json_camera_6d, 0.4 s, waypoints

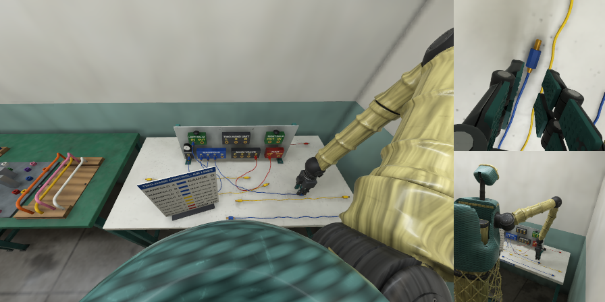R 426 223 871, 7 66 75, 1 75 -66, 25. Base. Head -16 49. Camera 873, 0 -66 -75
{"arm": {"position": [0.426, 0.223, 0.871], "rotation": [0.997, -0.052, -0.049, 0.006, 0.750, -0.662], "gripper": 0.025}, "base": [0.000, 0.000, 0.000], "head": [-0.283, 0.853]}

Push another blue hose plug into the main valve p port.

{"arm": {"position": [0.427, 0.255, 0.908], "rotation": [0.997, -0.050, -0.051, 0.004, 0.749, -0.662], "gripper": 0.023}, "base": [0.000, 0.000, 0.000], "head": [-0.283, 0.853]}
